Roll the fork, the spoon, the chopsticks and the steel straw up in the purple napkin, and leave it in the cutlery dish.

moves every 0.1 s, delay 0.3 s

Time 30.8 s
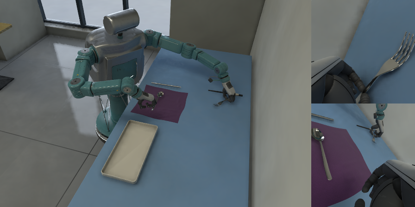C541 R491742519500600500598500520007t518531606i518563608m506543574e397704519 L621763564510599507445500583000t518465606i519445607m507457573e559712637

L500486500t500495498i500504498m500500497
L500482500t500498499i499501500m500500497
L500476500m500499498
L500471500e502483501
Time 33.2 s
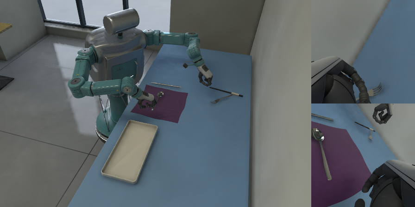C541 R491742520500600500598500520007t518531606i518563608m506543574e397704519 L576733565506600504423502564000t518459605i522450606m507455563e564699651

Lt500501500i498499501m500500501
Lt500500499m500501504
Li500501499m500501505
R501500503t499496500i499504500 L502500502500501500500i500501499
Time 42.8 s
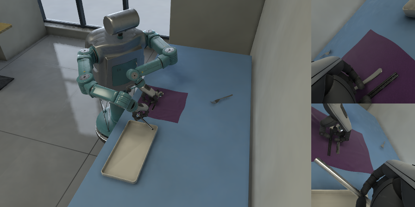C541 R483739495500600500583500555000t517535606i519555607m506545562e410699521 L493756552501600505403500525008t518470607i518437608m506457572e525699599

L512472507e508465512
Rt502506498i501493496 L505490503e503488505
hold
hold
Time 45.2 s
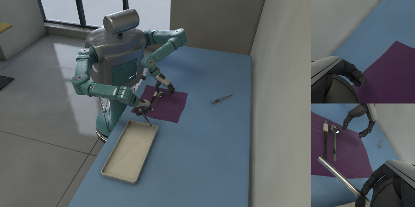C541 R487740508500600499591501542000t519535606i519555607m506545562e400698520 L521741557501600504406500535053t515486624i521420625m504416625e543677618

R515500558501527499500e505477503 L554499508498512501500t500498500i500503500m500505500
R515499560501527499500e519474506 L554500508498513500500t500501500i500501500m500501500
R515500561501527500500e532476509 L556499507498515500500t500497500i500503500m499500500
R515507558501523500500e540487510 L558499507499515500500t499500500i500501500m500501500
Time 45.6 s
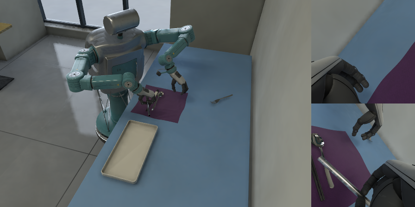C541 R492740528499600499599501511000t519535606i519555607m506545562e396694520 L541741559500600502413499549034t516478624i521429625m505429625e553679631

R514516551501518499500e542497511 L558499508500515500500t500498500i500501500m500501500
R509527535501511499500e534507509 L557499507500514500500t500493499i500504499m500503500
R505534519 L557498507500514500500t500499500i500501500m499500500
R501535508501501500500 L556500507500513499500i500498500m500501500
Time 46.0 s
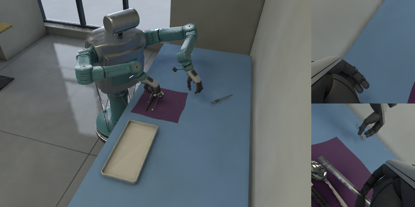C541 R499743555500600499596500474000t519535606i519555607m506545562e413685524 L568740562500600500427499568032t515477624i521431625m504430625e562685651

R500530502 L555501507500512499500
R500523500 L551504507500510499500
R500517500t500505498i501494497 L546506506499508500500
R500510500t500502499i501498499 L540510505500506499500
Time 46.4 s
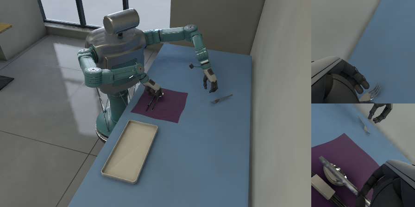C541 R500756560500600500595500470000t519535606i519555607m506545562e419693525 L592740565500600501441499581029t515475624i521431625m504431625e563689656

R500505499t500499500i500501500 L534512504500504499500
R499504500t500499500 L526514503
R498503500t500499500i499502501 L519515502
R497501500t500498499i499503501 L511510502
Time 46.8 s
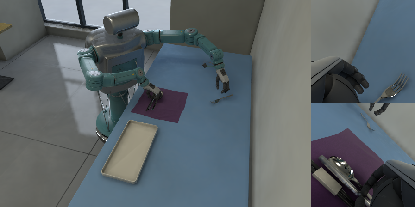C541 R501761560501600500595499470001t519534607i519555607m506545562e419696524 L609744567499600500449500586030t515476624i521430625m504431625e563695651

R497500500t500496501i499506501 L504504500
Rt500497500i499506501
R499500500t500499500i499505501
Rt500501499
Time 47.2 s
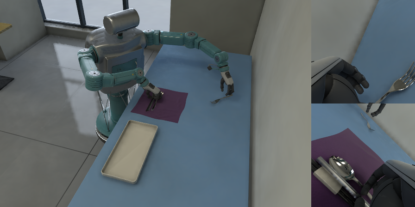C541 R500760561501600500595499470005t519531607i519558607m506545562e419696524 L615748568500600500449500586030t515476624i521430625m504431625e563698648

hold
hold
Ri500501501
R500499500 L500502500
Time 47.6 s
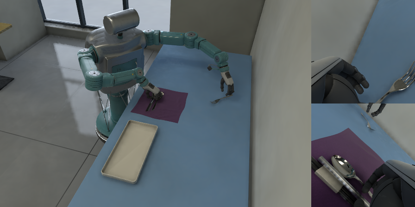C541 R500760561500600500595500470008t519531606i518562607m506545562e419696524 L615748568500600500449500586030t515476624i521430625m504431625e563698648

R500493500i500500501 L500512500
R500486500e499487501 L500521500
R500478498i500501500m500499504 L500522500
R499473495500499500500t499500500m500499506 L500518500t500497500i500503500m500503500
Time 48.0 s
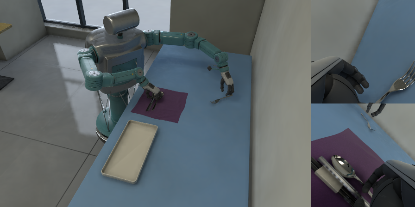C541 R500760561500600500595500470008t519531606i518562608m506545562e419696524 L615749568500600500449500586030t515476624i521430625m504431625e563698649

R497470485500494500500m500500506 L500512500t500495500i500504500m500505500
R495471473500488500500m500500506 L500508500i500504500
R492478457500482501500m500500506 Lt500496500i500504500m500505500
R490487448500477501500 L500501500t500496500i500504500m500505500
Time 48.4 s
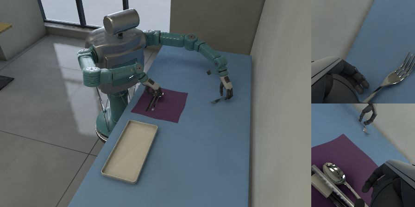C541 R499750559500600500596500471008t518531606i518563608m506544567e417690524 L615757568500600500449500586027t515474624i521432625m504433625e563702648

R490494444500476500500 Lt500496500i500504500m500505500
R491499446500477499500 L500501500t500496500i500504500m500505500
R491501453500481499500 Lt500496500i500504500m500505500
R492501461499486500500 Lt500496500i500505500m500505500
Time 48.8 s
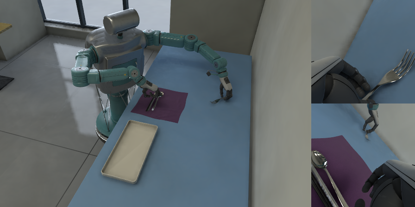C541 R495742538499600500600501503008t518531606i518563608m506544574e400689521 L615759568500600500449500586015t515468624i521438625m504440625e563703648

R494500469 Lt500496500i500505500m500505500
R496500477499497500500 Lt500501500i500505500m500500499
R498500487 Li500505500m500499499
Lt500498499i500503500m500501499
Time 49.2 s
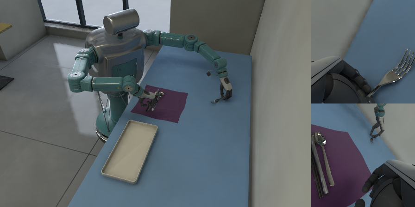C541 R492742522500600500597500522008t518531606i518563608m506544574e398695520 L615759568500600500449500586007t515465625i521442625m504444626e563703648

R500500500500500501500 L500500500t500490497i499504498m500504499
L500499500t501483495i499507496m500506498
L500496500t502480493i499510495m500507498e500494500
L500493500i499511495
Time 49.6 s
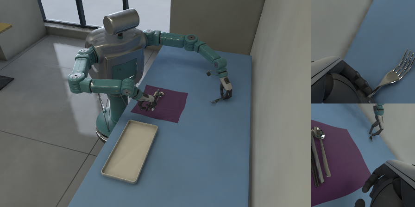C541 R491742517500600500597500524008t518531606i518563608m506544574e398696520 L615759568500600500449500586005t515465624i521446626m504445625e563703648

L500489500t501488496i500508497m501504498
L500484500t502491497
L500478500t502490496i500508497m500502499
L500478500t500501502i500502501m499500502
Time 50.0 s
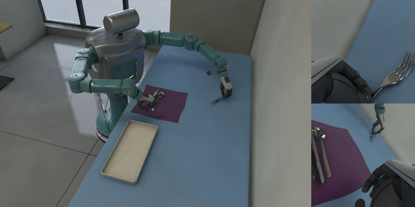C541 R491742517500600500597500524008t518531606i518563608m506544574e398696519 L615756568500600500449500586000t515457622i521448624m504450624e563701648

L500480500
R500501500 L500484500m500500501
L500490500t501496498i499505498m501502499
Lt501496499i499504499m500501499
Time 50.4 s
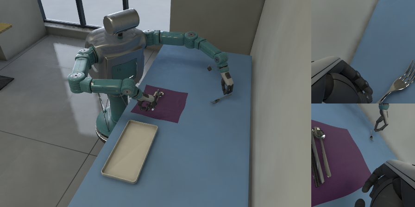C541 R491742517500600500597500524008t518531606i518563608m506544574e398696520 L615747568500600500449500586000t515459624i522448626m504450625e563697649

hold
hold
L500500500
Lt500502500i500495501m501503497
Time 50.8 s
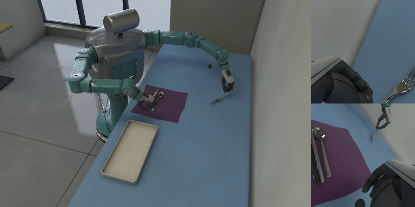C541 R491742517500600500597500524008t518531606i518563608m506544574e398696519 L615745568500600500449500586000t515459624i521449626m504450625e563696649

Lt500519503i501476504m502510485
Lt499534502i497458501m502512466
Lt501539500i497457497m502504458
Lt501536496i496474496m500496469
Lt501523496i496484496
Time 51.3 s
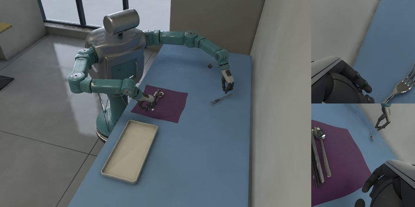C541 R491742517500600500597500524008t518531606i518563608m506544574e398696520 L615745568500600500449500586017t514476627i521425629m506461606e563696649

Lm500497495
hold
hold
hold
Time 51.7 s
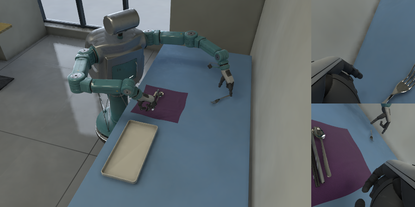C541 R491742517500600500597500524008t518531606i518563608m506544574e398696520 L615745568500600500449500586069t515511624i516395624m506457575e563696649

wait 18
L499502500t500492501i500509501
L498504499500499500500t500487501i500514501
L498506499t500486499i500516496
L498506499t500488494i500514489
L499506500500499500500t500488487i501513483
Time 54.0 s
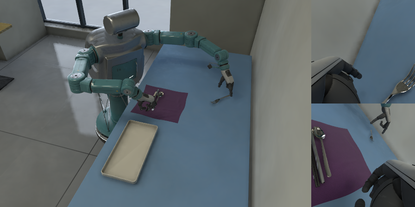C541 R491742517500600500597500524008t518531606i518563608m506544574e398696520 L614745568500600500449500586063t516507624i515401625m506457574e563696649

L499505500t500489485i501510488
L498505499500499500500t500490488i501510494
L498505499t501488494i501510499
L498506499500499500500i500505500
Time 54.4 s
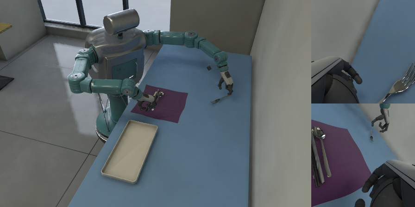C541 R491742517500600500597500524008t518531606i518563608m506544574e398696520 L614748568500600500448500585035t516489615i516422611m506457574e563697649

L498506500t501492499i501505500
L498505500t500502499i500501499
L498505499500499500500t500502499i501504498m500500498
L498506499t500501500i500502500m500499500
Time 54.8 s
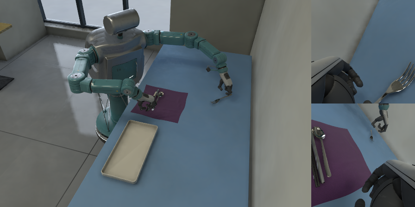C541 R491742517500600500597500524008t518531606i518563608m506544574e398696520 L613750567500600500446500584016t517475607i517431608m506457574e563698650

L498506499500499500500t500497501m500500501
L499505499t501496501m500500501
L499505499t500498500
L499505500t500498499i500503499m500500499
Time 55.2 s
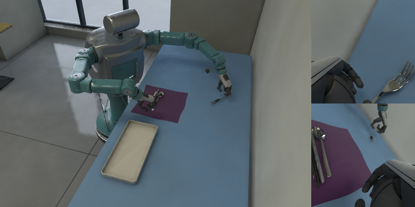C541 R491742517500600500597500524008t518531606i518563608m506544574e398696520 L612753567500600500445500584016t517476606i517434608m506456574e563699650

L499505500i500501500m499500500
L500504500t500498499i500501499m499500500
L500504500t500499500i500499500m500500501
L500505500
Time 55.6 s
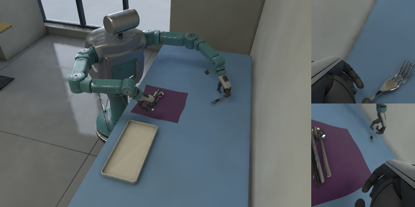C541 R491742517500600500597500524008t518531606i518563608m506544574e398696520 L612755567500600500445500584012t517473606i518436607m506456574e563699650

L500505500
L500505500
L500505500
L500507500
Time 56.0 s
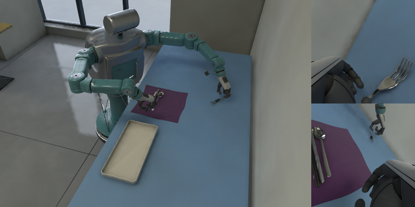C541 R491742517500600500597500524008t518531606i518563608m506544574e398696520 L611757567500600500445500584011t517472606i518435607m506457574e563700650

L500510500
L500511500
L500510500
hold
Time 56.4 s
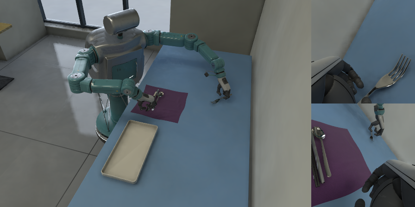C541 R491742517500600500597500524008t518531606i518563608m506544574e398696520 L611759567500600500445500584011t517472606i518435607m506457574e563701650

L500502500
hold
Lt500495500i500504500
L500501500
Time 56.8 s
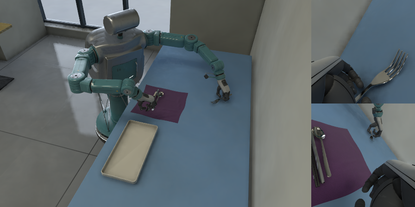C541 R491742517500600500597500524008t518531606i518563608m506544574e398696520 L612763567500600500445500584011t517472606i518435607m506457574e563703649

Li500505500
Li501505500
Lt501499500i501505500
Lt501498500i501505500
Lt500497500i500505500
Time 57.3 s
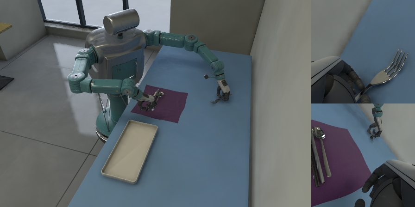C541 R491742517500600500597500524008t518531606i518563608m506544574e398696520 L612763567500600500445500584004t517467606i518439608m506457574e563703649

Lt500497500i500505500
Lt500497500i500502500
Lt500500499i500502499m500500499
Lt501497498i501504497m500500497
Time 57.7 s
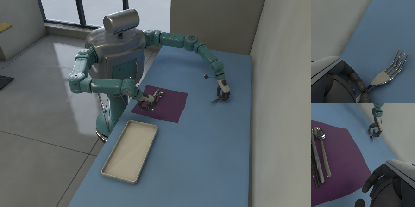C541 R491742517500600500597500524008t518531606i518563608m506544574e398696520 L611763567500600500445500584000t518464607i519445609m506457574e563703649

Lt501495497i502506496
Lm500500497
Lt500494497i500506497m500500497
Li500506497m500500497
Lt500495498i500505498m500500497
Lt500498500i500502499m500500497
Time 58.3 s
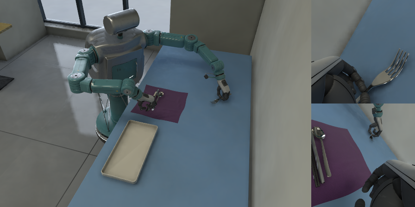C541 R491742517500600500597500524008t518531606i518563608m506544574e398696519 L612763567500600500445500584000t518464605i520447607m506457571e563703649

hold
hold
hold
hold
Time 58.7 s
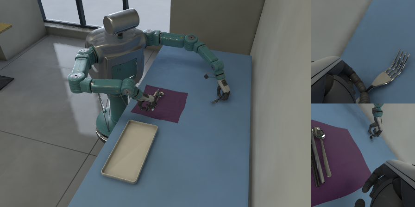C541 R491742517500600500597500524008t518531606i518563608m506544574e398696520 L611762567500600500445500584000t518463605i519447607m506456567e563703649

Lm500500501
L500500500
L500497500
L500492500
L500487500i501504498
L500485500t501497499
L500485500e500490500
L500488500t500496498
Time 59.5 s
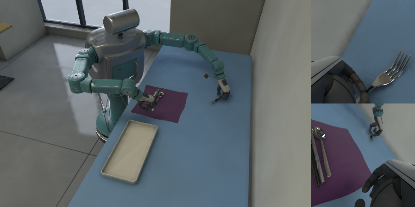C541 R491742517500600500597500524008t518531606i518563608m506544574e398696519 L611760567500600500445500584000t518463606i519447607m506457567e563702649

Lt500495497
Lt501494497i501504498m500499499
hold
Lt501493496i501505497m500499498
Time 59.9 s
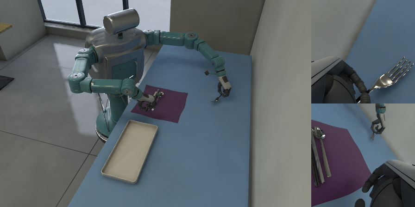C541 R491742517500600500597500524008t518531606i518563608m506544574e398696520 L611755567500600500445500584000t518464606i519448607m506457567e563699650

L495497500500499500500
L487494499500497500500t501492496i500506497m500500497
L478490498500496500500
L471488498499495501500
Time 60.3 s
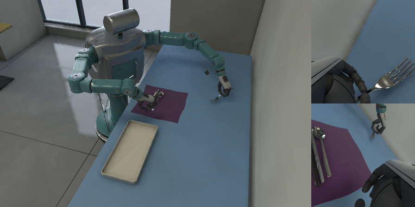C541 R491742517500600500597500524008t518531606i518563608m506544574e398696520 L611755567500600500445500583000t518464606i520448607m506455566e563699650

L463488498499493501500
L456489497499491501500
L449492496500490501500e499487504
L444497496499488501500i501505498e498487498
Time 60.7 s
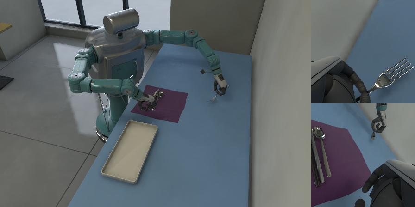C541 R491742517500600500597500524008t518531606i518563608m506544574e398696520 L601751566500600499440500580000t518464607i519449607m506455563e564695655

L441499496499486502500e498492492
L440499496499485502500e497494484
L440500495499485502500e495494476
L439500495499485502500e493492472
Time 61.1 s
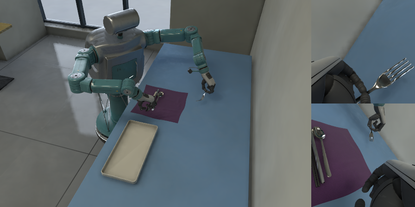C541 R491742517500600500597500524008t518531606i518563608m506544574e398696520 L579748565499600498428501569000t518464607i519449607m506455563e563690655

L439500496499486502500e490493466
L440500496499487501500e486492461
L441501496499488501500
L440500496499489501500
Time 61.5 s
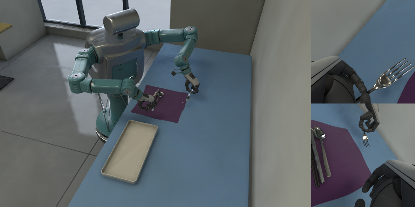C541 R491742517500600500597500524008t518531606i518563608m506544574e398696519 L556748563498600496416501554000t518464607i520449607m506455563e562688647

L442501496500492501500
L446502496500496501500e475496462
L454506496t501491494i500504498
L463510497
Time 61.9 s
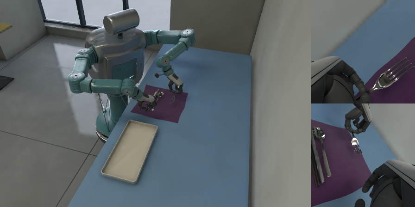C541 R491742517500600500597500524008t518531606i518563608m506544574e398696520 L528748562498600493407501537000t518464607i520449607m506455563e552686626

L472516498
L483519499
L491518499
L497514500
